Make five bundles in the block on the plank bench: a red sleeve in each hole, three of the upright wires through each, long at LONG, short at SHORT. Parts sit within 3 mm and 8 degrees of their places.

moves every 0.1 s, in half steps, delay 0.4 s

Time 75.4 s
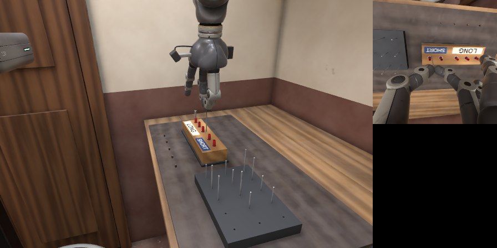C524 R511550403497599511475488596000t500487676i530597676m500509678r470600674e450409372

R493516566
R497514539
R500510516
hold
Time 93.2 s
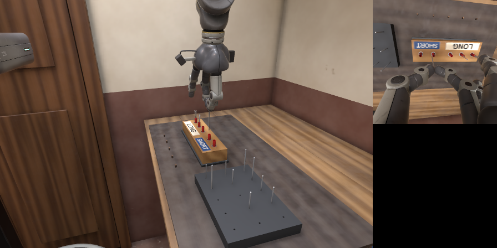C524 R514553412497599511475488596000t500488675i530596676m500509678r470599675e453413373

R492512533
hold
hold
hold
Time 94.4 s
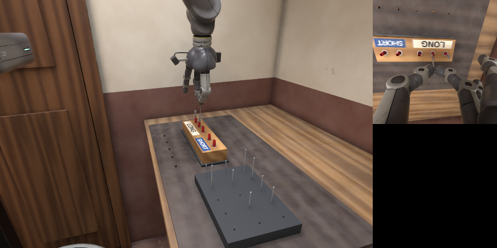C524 R509557437497599512475488596000t500488675i530595676m500509678r470599675e454418389

R500512500
hold
hold
hold
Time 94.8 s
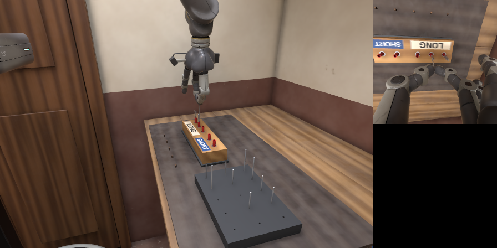C524 R508558438497599512475488596000t500488675i530595676m500509678r470599675e454418390

hold
R500510500
R498522500
R498532500e510520513
R500538500t500505498m500493497r500499500
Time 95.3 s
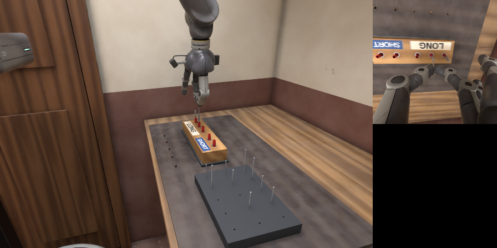C524 R508559438497599512475488596000t500488675i530595676m500509678r470599675e454419390

R500534500t500502499m500498499
R500526498t500499500m500501500r500501500
R500512498t500498500m500502500r500501500
Rt500496500m500503500
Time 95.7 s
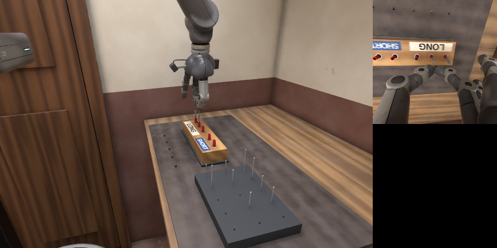C524 R508563438497599512475488596000t500488675i530595676m500509678r470599675e456421392

R498500500t500495500m500504500
Rt500495500i500514493m500505500r500512492
Ri500520489r500519488
R500498500i500520488r500519487
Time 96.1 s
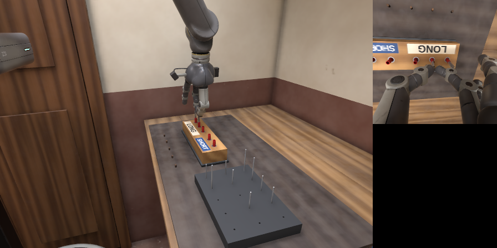C524 R508569438497599512475488596001t500486676i530595676m500511678r470599675e457425393

R500486498i500515489r500513490
R501470494i500510492m500501500
R502458469i500507494r500503497
R502456437
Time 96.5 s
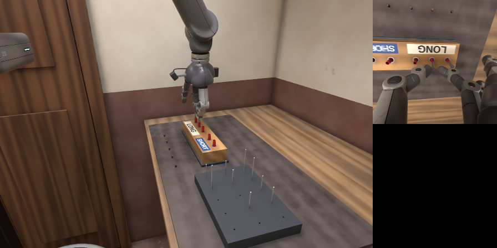C524 R508569438497599512475488596011t500482676i530607670m500516678r470609669e457425393

R502472413i500502498
R503490401
R504502398i500501499
R504508398r500506495
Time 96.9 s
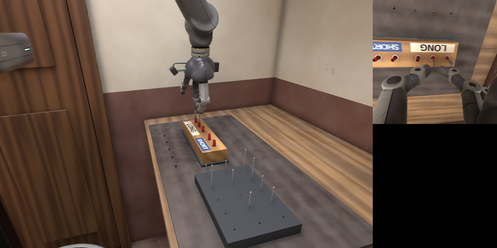C524 R508563435497599512475488596013t500481675i530622659m500517678r470617663e455421390

R502512397
R502512395
R504510397r500505496
R504512398r500505496
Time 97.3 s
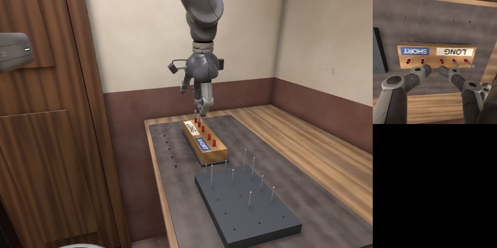C524 R509560414497599512475488596013t500481675i530624657m500517678r470615665e455415377

R502512399r500505496
R502512399r500504496e497506448
R503512401
R504514407
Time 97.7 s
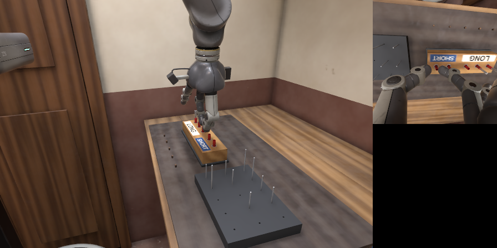C524 R510562391497599512475488596013t500481675i530624657m500517678r470619662e455415362

R503516429
R502516457
R500510482
hold
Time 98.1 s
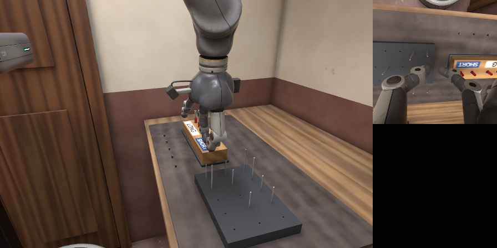C524 R510565369497599512475488596013t500481675i530624657m500517678r470623658e455417350

R500500500
hold
hold
R500508500
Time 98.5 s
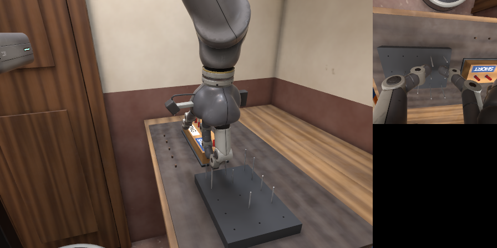C524 R511568358497599512475488596013t500481675i530624657m500517678r470624657e455420343

R500518500
R500524500
R502524500
R502514500
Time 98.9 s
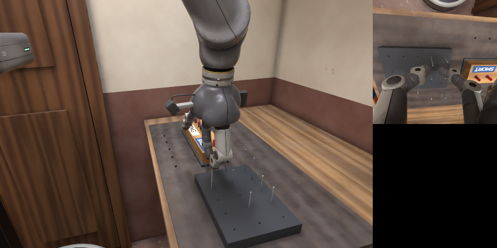C524 R511568357497599512475488596013t500481675i530624657m500517678r470624657e455420343

hold
hold
Rt500504500m500495500
hold
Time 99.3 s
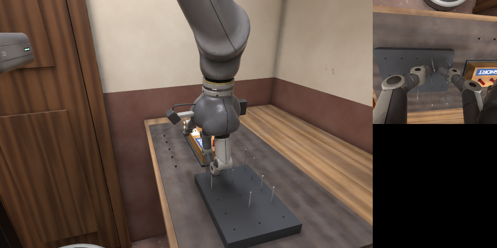C524 R511573357497599512475488596013t500481675i530624657m500517678r470624657e457423343

Rt500504500
Rt500504500m500495500
Rt500504500m500495500
Rt500504500m500495500
Rt500499500m500499499
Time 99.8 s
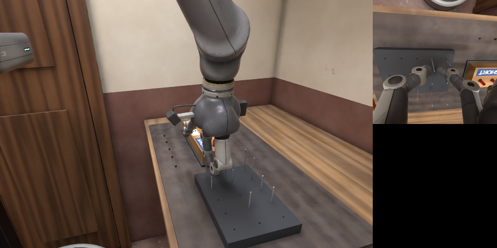C524 R511573357497599512475488596008t500483676i530624657m500514678r470624657e457423343

Rt500502499i500498502m500495498r500498502
Rt500505497i500493506m500491495r500493506
Rt500506497m500490496r500493506
R500494500t500506497i500492506r500492506
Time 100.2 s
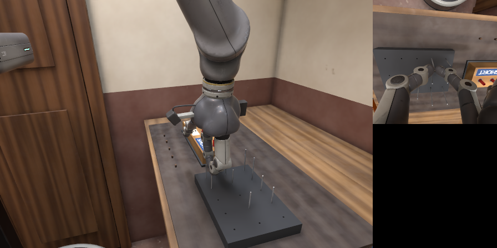C524 R511573357497599512475488596000t500487676i530624657m500510679r470624657e457423343

R500480500t500506498i500492506r500492506
R498460500i500492506r500492506
R499438504i500492505r500492505
R501428520i500492505r500492505
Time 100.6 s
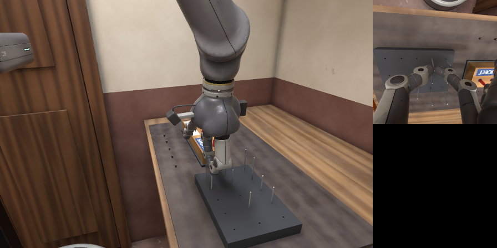C524 R511573357497599512475488596000t500487675i530618662m500509677r470618662e457423343

R500430548i500492505r500492505
R502444574i500492505r500492505
R502466591i500492504r500492504
R501486597
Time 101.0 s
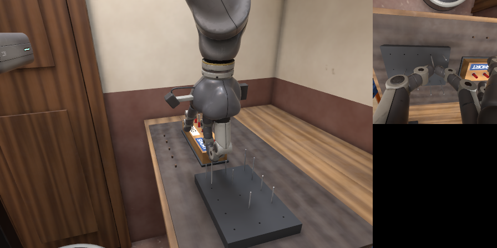C524 R511562358498599512475488596000t500487675i530608669m500509678r470608669e453417343

R501496599
R501500599i500497501r500497501
R502504601
R502506601e510510561
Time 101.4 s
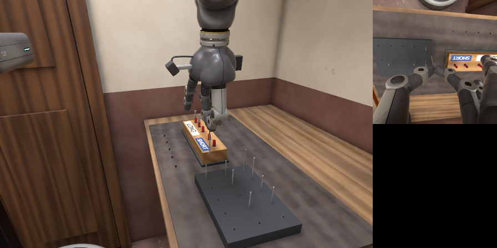C524 R511552375497599512475488596000t500487675i530599675m500509678r470599675e449409352

R502506601
R499506597
R500508593
R501510579
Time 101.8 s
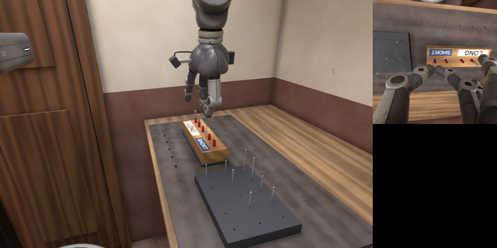C524 R511552395497599511475488596000t500487675i530595676m500509678r470595676e451410364

R501512554
R500510528
R499506508
hold
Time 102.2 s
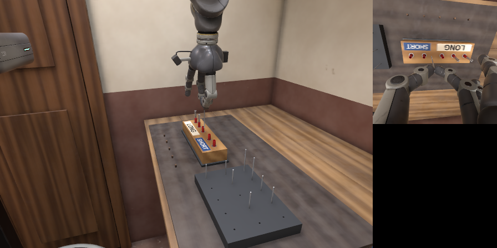C524 R511554419497599511475488596000t500487675i530595676m500509678r470595676e453414377

hold
hold
R499502506
R500504512
